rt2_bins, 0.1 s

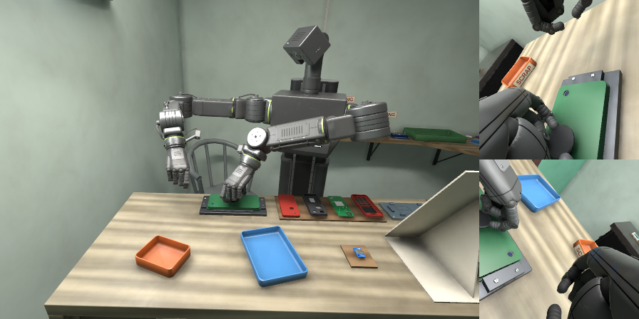R 505 -302 71, 0 0 -100, 78 63 -1, 7, tips 14 25 90, 15 53 91, 5 36 63, -8 33 56, -18 33 50. L 456 -161 23, 0 -1 -100, -90 44 0, 18, tips 13 -17 90, 15 -58 91, 5 -37 61, -9 -34 55, -18 -33 49. Base. Camera 1083 74 441, -87 -30 -38, -34 94 2

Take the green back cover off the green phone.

0 128 128 128 128 128 128 232 128 128 128 128 128 128 128 128 128 128 128 128 128 128 128 128 128 128 128 128 128 250 128 128 128 128 128 128 128 128 127 128 128 128 128 128 127 128 128 128
